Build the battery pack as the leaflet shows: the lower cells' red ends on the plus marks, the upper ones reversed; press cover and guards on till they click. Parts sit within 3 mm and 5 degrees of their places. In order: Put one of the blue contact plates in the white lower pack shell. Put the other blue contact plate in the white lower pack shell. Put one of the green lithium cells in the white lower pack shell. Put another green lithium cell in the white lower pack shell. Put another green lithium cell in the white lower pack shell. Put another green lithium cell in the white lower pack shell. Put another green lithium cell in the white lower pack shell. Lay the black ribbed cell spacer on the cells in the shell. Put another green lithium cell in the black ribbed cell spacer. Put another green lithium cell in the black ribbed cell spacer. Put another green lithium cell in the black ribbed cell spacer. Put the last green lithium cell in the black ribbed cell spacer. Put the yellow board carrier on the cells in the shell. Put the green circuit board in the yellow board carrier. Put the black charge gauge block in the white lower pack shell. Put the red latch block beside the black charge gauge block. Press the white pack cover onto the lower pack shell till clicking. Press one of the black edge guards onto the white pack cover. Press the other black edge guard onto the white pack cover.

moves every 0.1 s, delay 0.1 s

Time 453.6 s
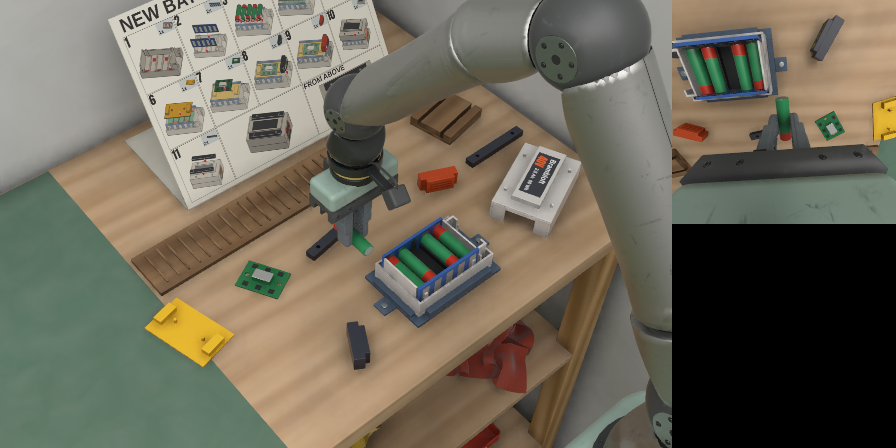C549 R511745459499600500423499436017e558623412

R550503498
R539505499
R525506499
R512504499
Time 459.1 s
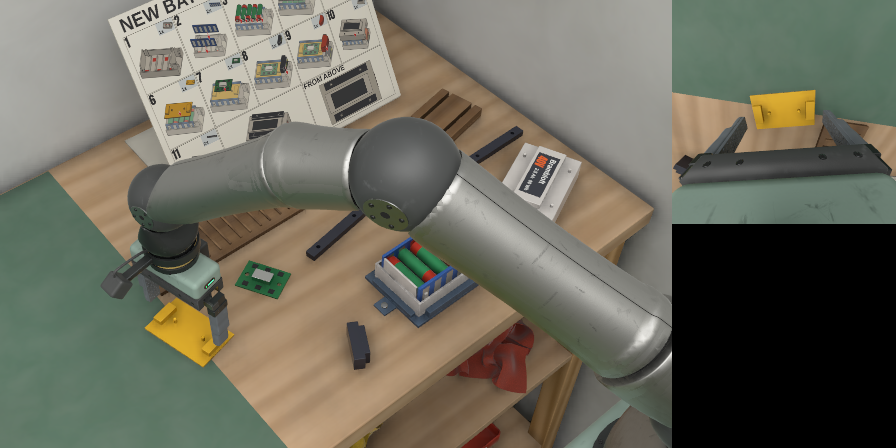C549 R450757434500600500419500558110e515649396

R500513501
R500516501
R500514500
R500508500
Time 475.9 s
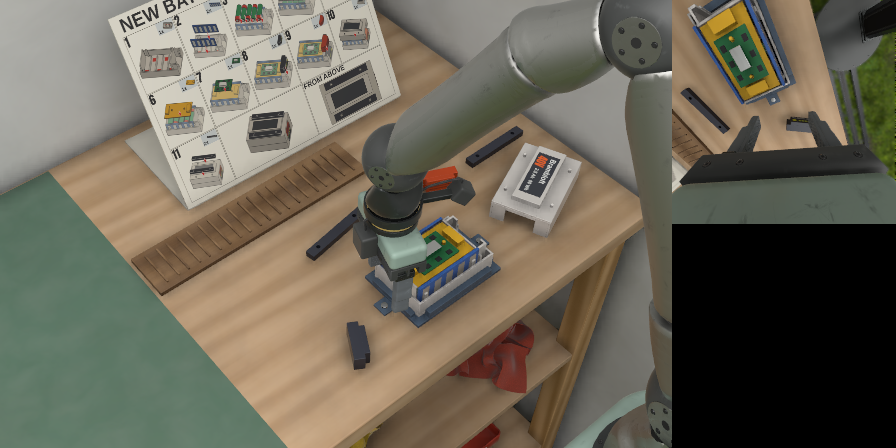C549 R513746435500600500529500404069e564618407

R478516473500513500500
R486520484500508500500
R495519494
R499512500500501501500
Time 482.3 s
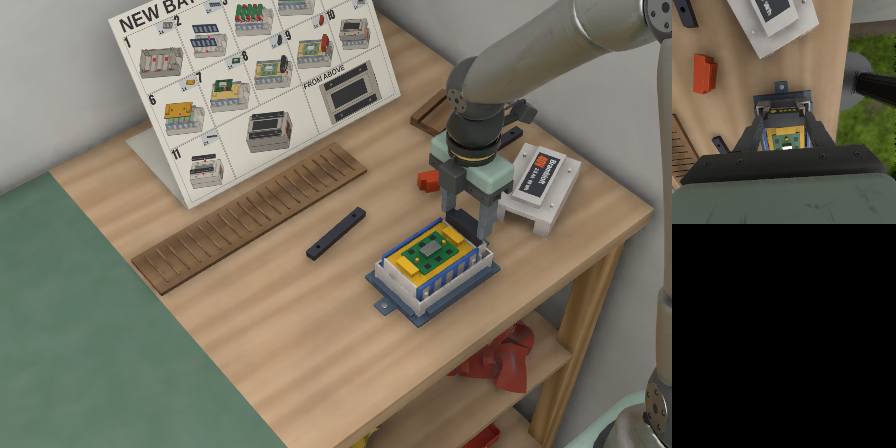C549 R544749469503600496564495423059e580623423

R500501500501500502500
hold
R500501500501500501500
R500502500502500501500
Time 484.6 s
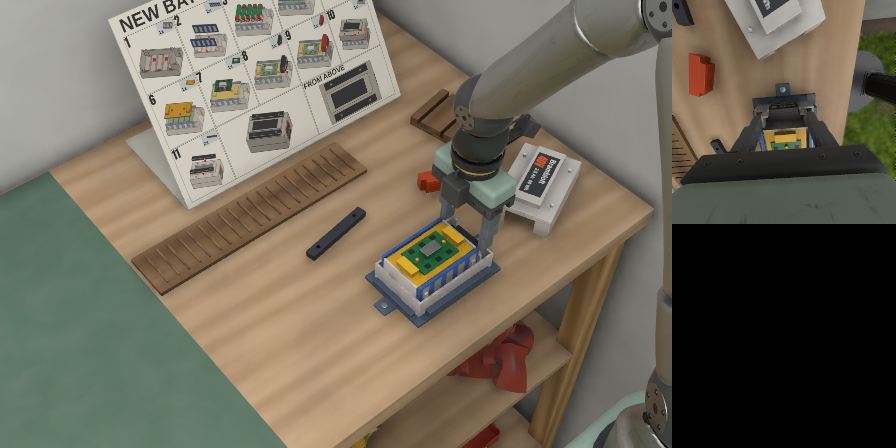C549 R545753469500600500564500423064e580624425

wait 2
R500491501500502500500
R499483503500506500500
R498484510500517500500
R497489517500528500505
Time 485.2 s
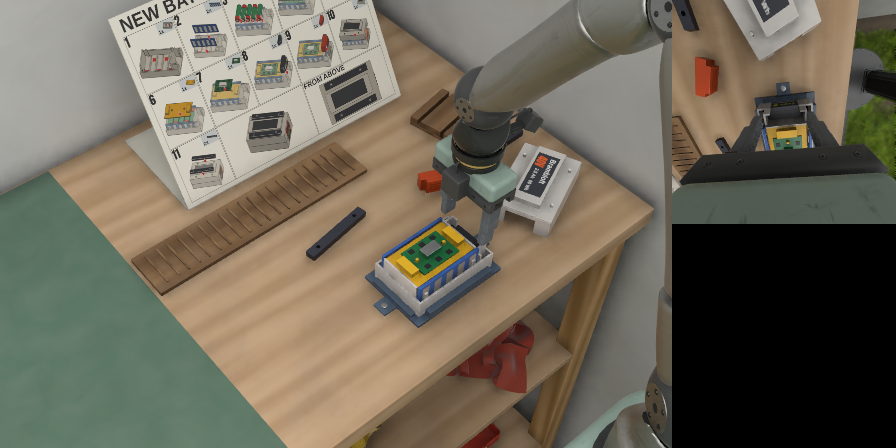C549 R544749470500600500558500418064e580622422

R496495521500534500500
R496498521500535500500
R496500522500536500500
R496500522500536500500
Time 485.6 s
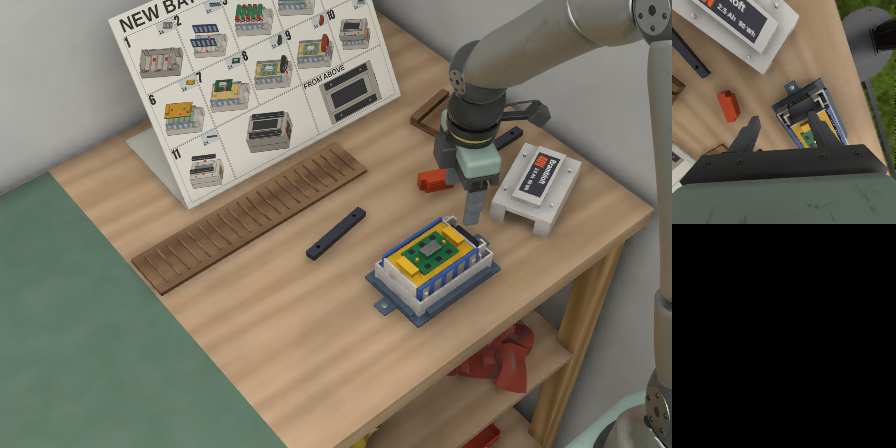C549 R543746479500600500510500400069e575625424

R495500522500536500500
R496500521500536500500
R496500521500535500500
R496500522500535500500
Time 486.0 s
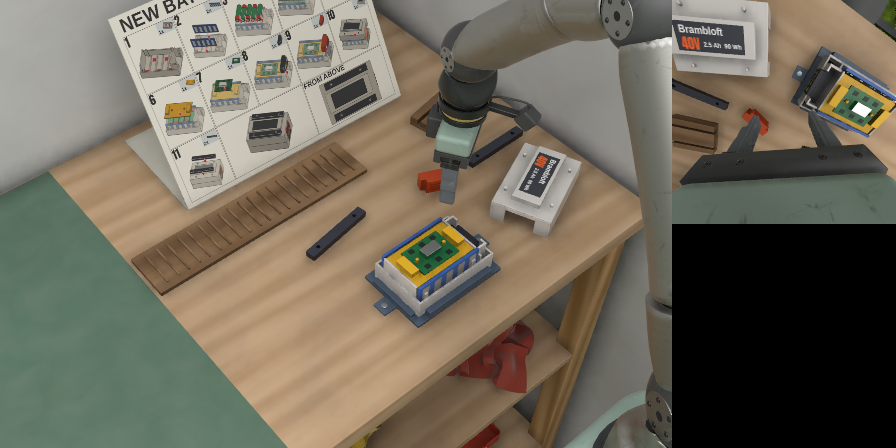C549 R541746489500600500456499410069e570629428

R496501522501536499500
R496502521500536499500
R495506521500535500500
R497512519501532500500
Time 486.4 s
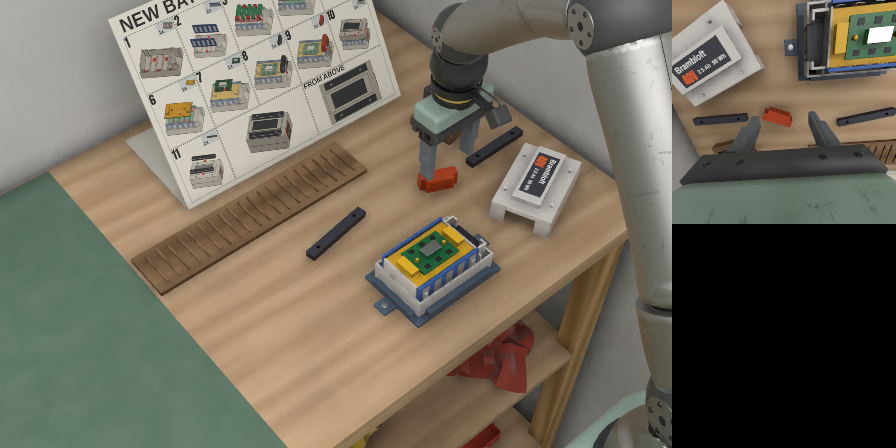C549 R539747498500600499415500447069e563634432

R498517513501521500500
R498518506500510500500
R500512502500504500500
hold
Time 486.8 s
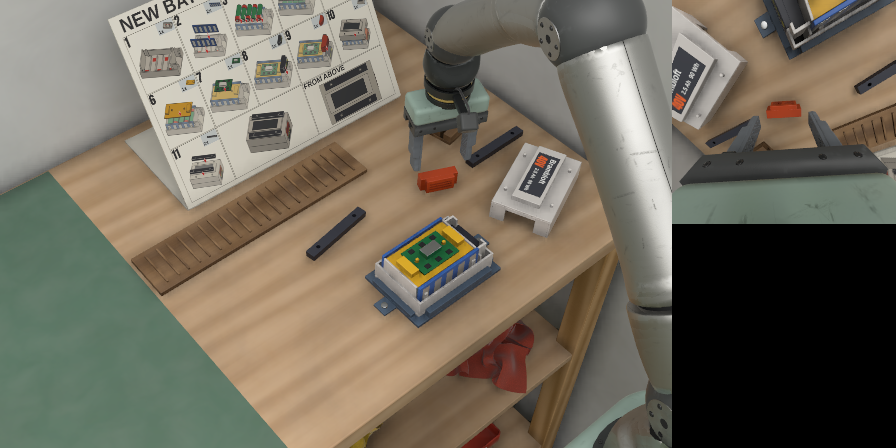C549 R538754503500600500404500472069e560640436

R500500500
hold
hold
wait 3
R500506500
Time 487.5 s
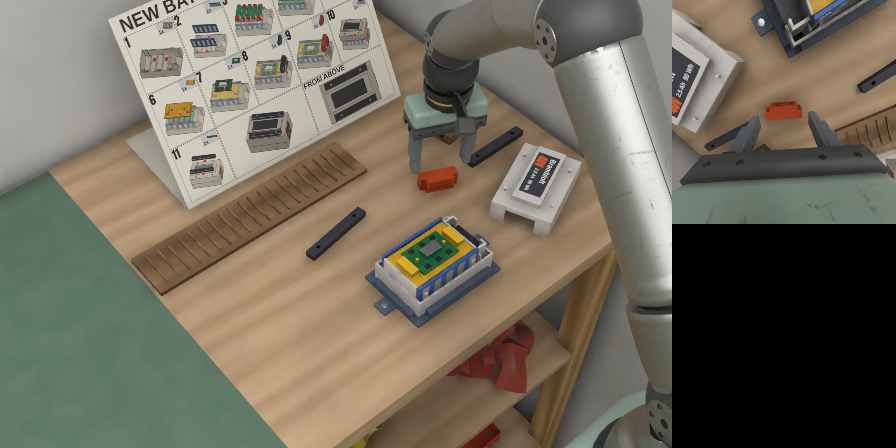C549 R538754503500600500404500472069e560640436

R500513500
R501516500
R501514500
R500508501
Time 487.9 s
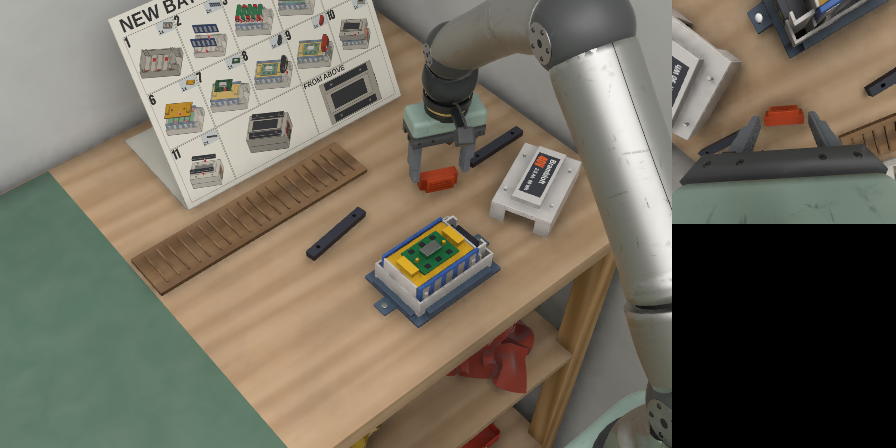C549 R538760503500600500404500472069e559643438

hold
hold
R500499499500500500486
hold
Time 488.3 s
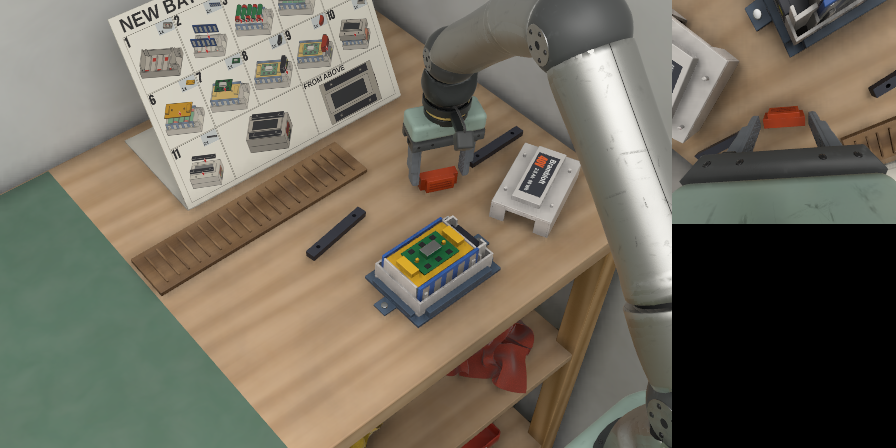C549 R538761503500600500404500472059e559643438

R500500500
hold
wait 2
R500490500500499500500
R500479499500498500500
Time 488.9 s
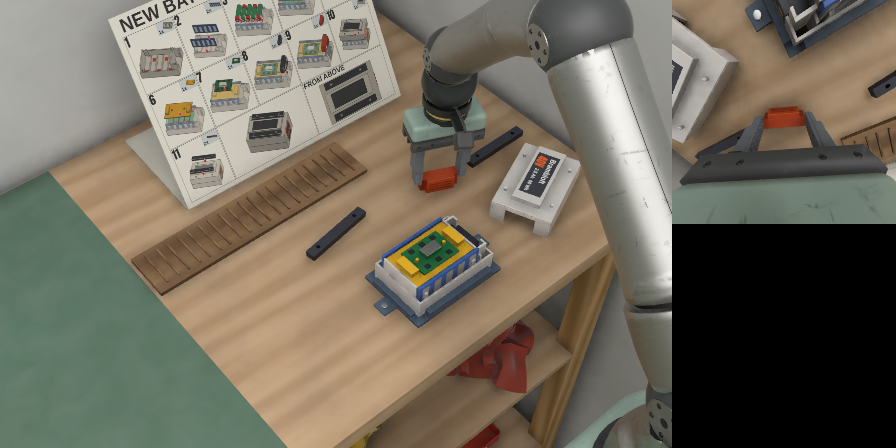C549 R538759503500600500404500471059e559642438

R501467494500491500500
R502462489499481500500
R504468483499472500500
R504480479498466499500
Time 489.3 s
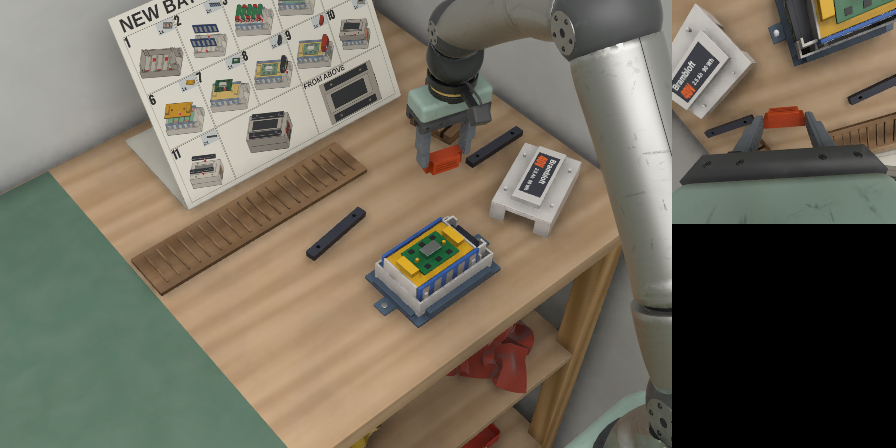C549 R539745499500600500415500447059e564633430

R504490478498464499500
R504496478498463499500
R505499478497463500500
R504500478497463500500
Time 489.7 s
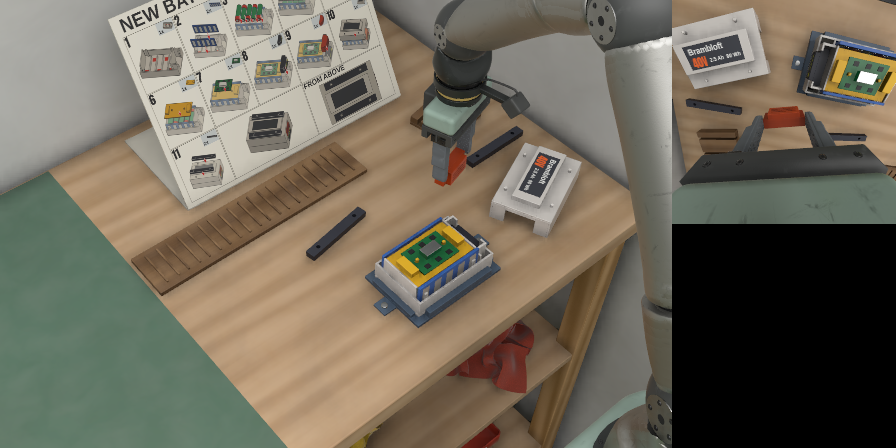C549 R541742489502600497457498410059e570627426

R504500478498463500500
R504499478498464500500
R504500477497464501500
R504501478497463501500
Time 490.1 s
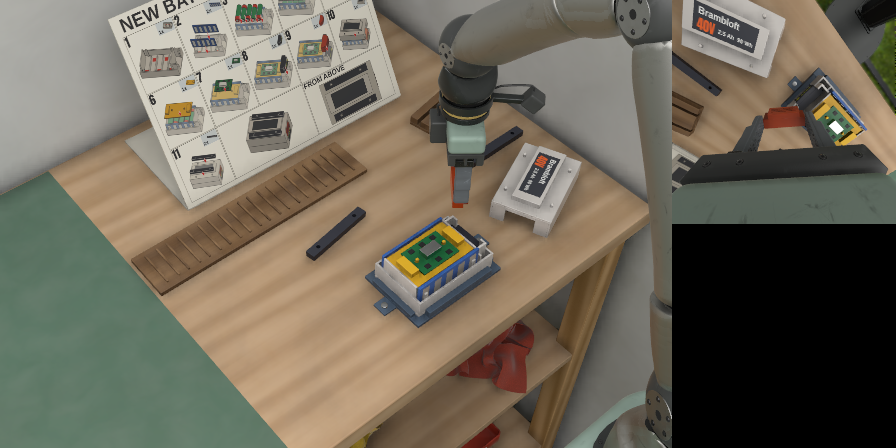C549 R543742479504600495512495401059e575624423

R505502479497464501500
R504503480497467501500
R503504484498474500500
R502506489498482500500
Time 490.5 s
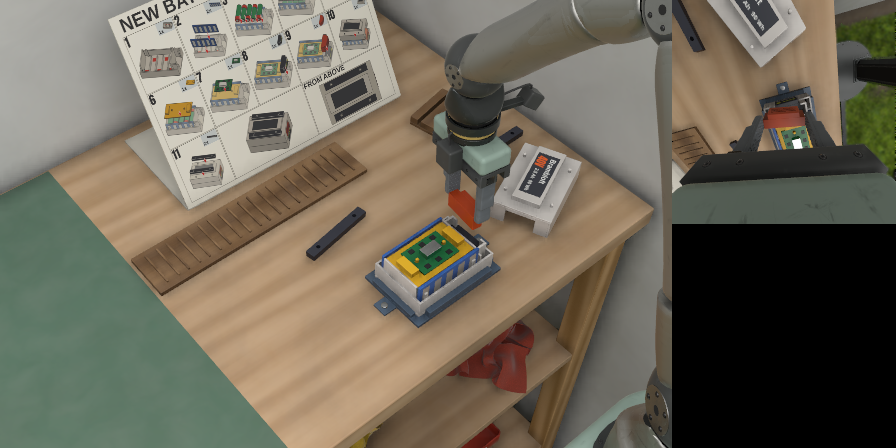C549 R545743471505600494558492419059e579622421

R501505495498491500500
hold
hold
hold
hold
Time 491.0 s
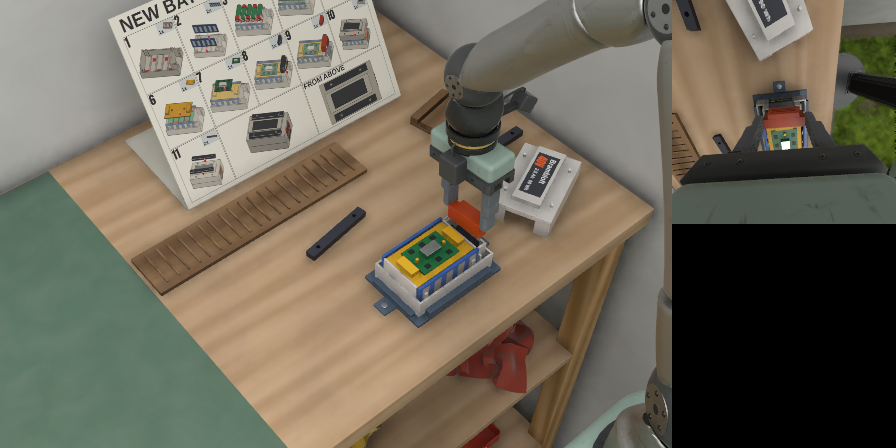C549 R545745469506600493564490424059e579622422

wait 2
R500501500
R500503500500500501500
R500505499
R499505499
R499504499
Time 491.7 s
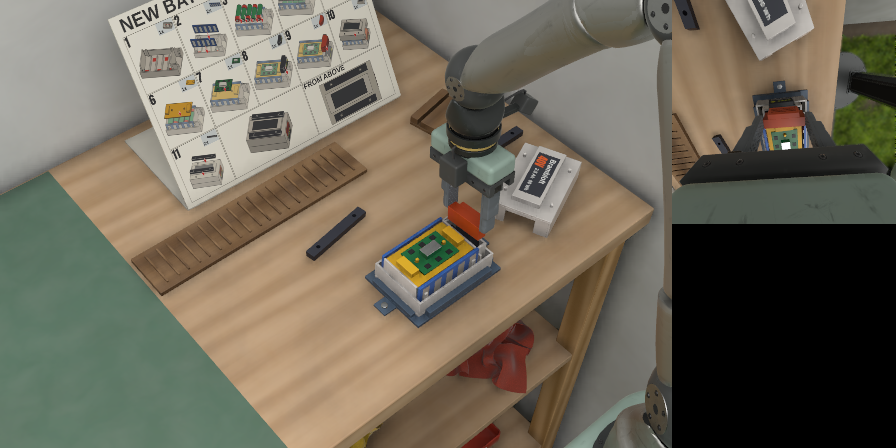C549 R545746469505600493564491424059e579623423

R499504500
R499503500
R499503500
R500503500500500501500
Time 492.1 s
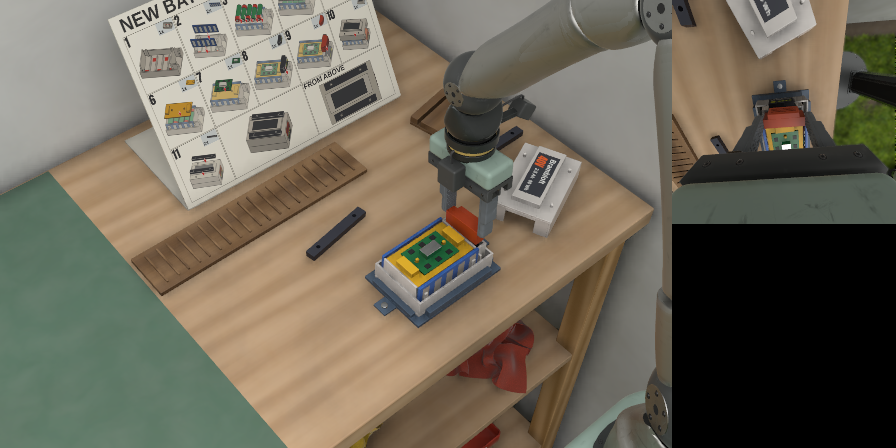C549 R544748469505600493564491424059e579624424

R499503500501500501500
R499502501501500501500
R499501500501500501500
R500501500501500501500
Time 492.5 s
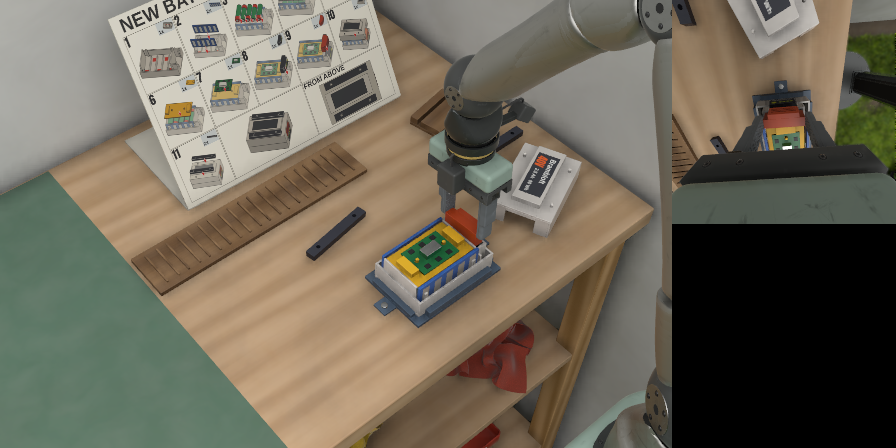C549 R544749469504600494564493424059e579624424

R500500500501500501500
R500500500501500501500
R500501500501500501500
R500501500501500501500
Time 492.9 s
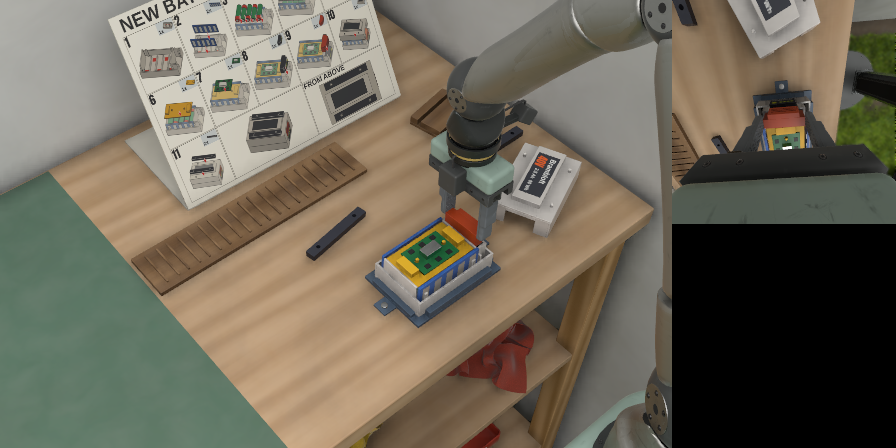C549 R544749469503600495564495423059e579623423

R500501500501500501500
R500501500502500501500
R500501500502500501500
R500502500501500501500
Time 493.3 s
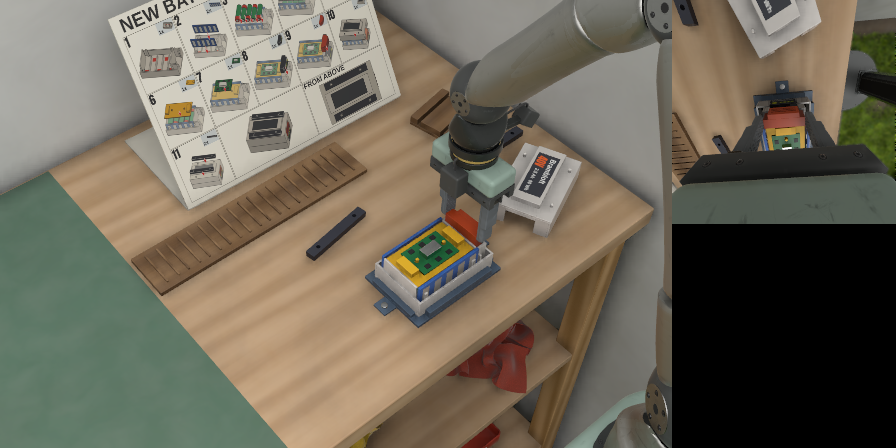C549 R544750469501600498564497423059e580623422

R500503500501500501500
R501503500501500501500
R501504500501500501500
R500505500
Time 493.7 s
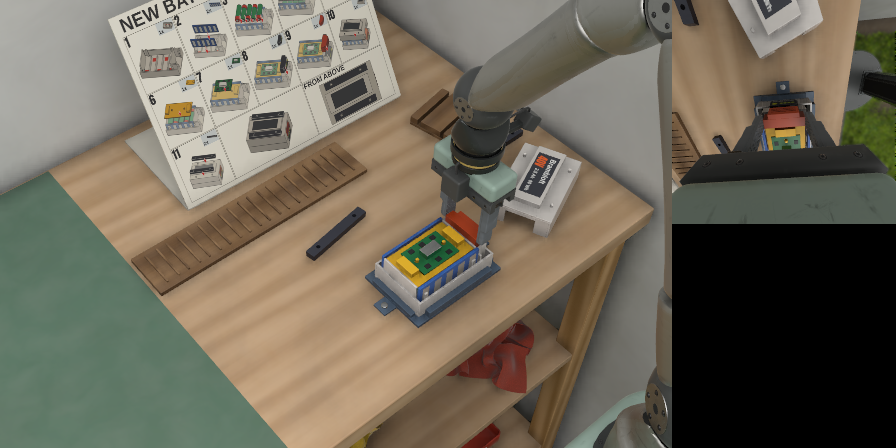C549 R545751469500600499564500423059e580623423

R500506500
R500504500
R500500500
hold
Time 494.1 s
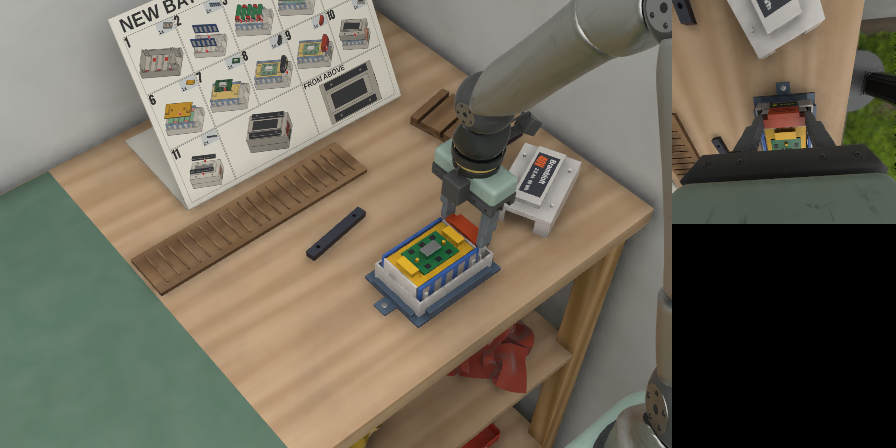C549 R545752469499600500564500423059e580623423

hold
hold
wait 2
R500500500500500500510
R500500500500500500506
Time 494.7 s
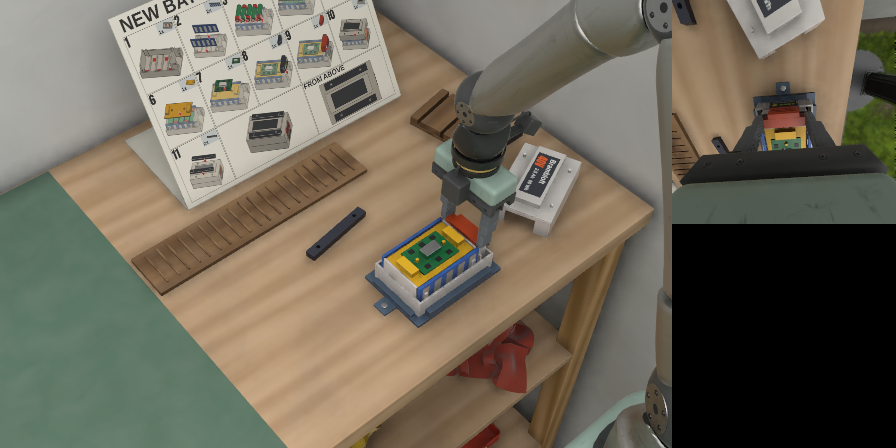C549 R545752469499600499564500423062e580623423

hold
hold
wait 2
R503492503500499500500
R509484508500497500493
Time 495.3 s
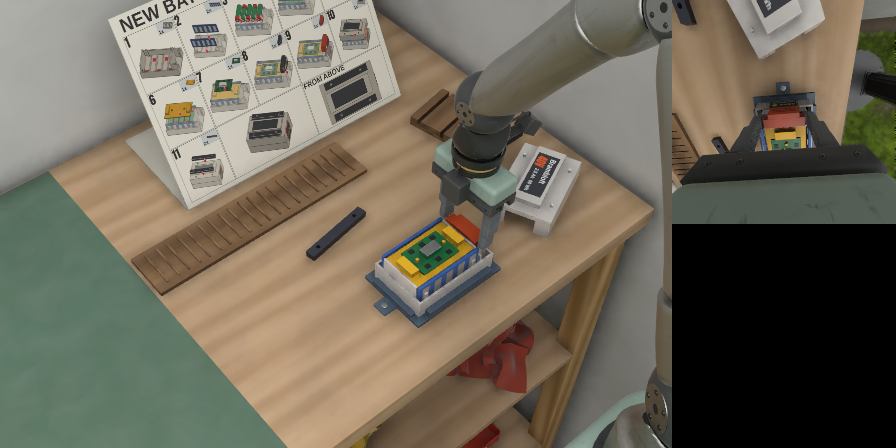C549 R545752469499600499564500424065e580623423

R521487519500493500500
R532494529500488500500
R537499536500486500500
R538500537500486500500
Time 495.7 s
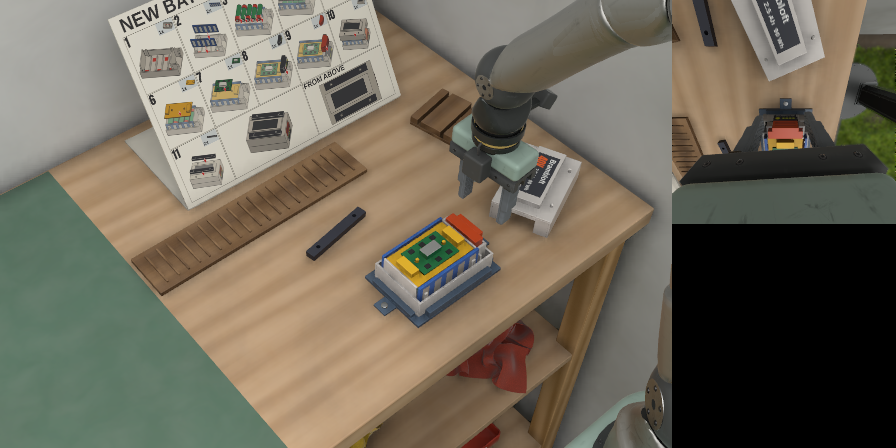C549 R555747479499600499574500433058e589624426

R539501536500486500500
R537501534501487500500
R527504526501490500500
R517508517501493499500
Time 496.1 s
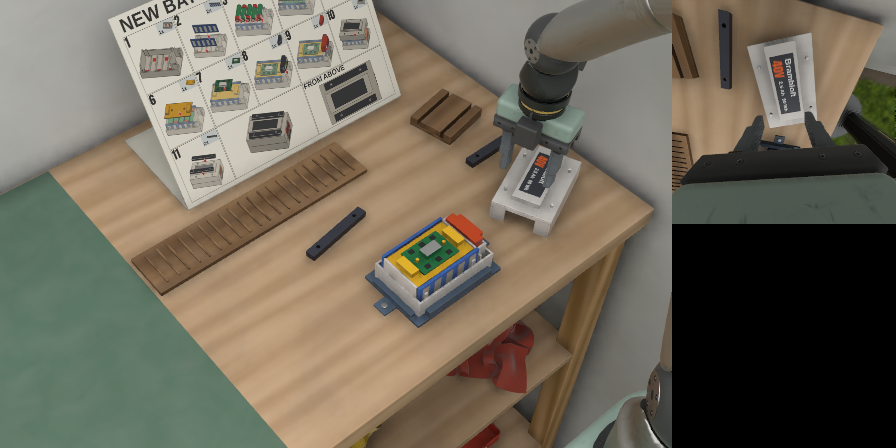C549 R571747494499600500586500449058e598630432

R508507508
hold
R500500500500500500500
hold
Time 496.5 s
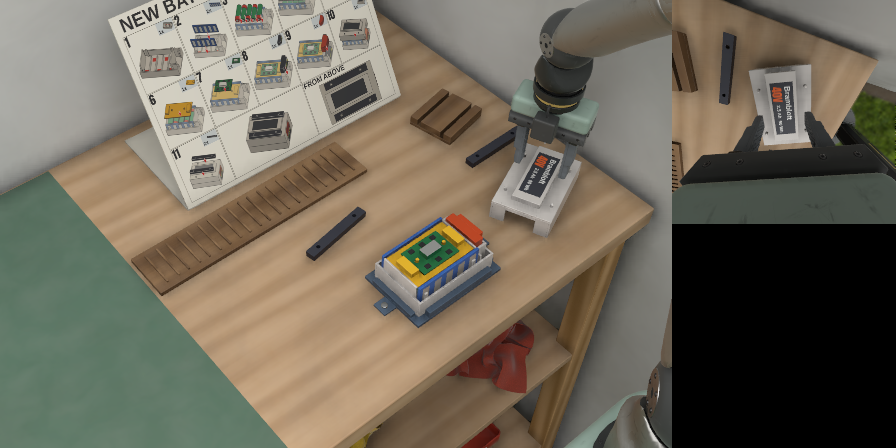C549 R574750497500600500588500453058e599631434

hold
hold
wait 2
R500507500
R500515499
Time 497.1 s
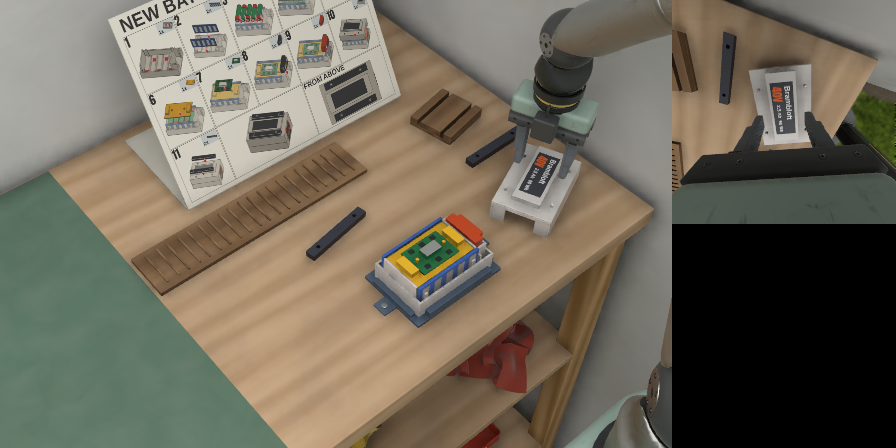C549 R574751497500600500588500453058e599632434

R499517499
R500515500
R501510500
hold
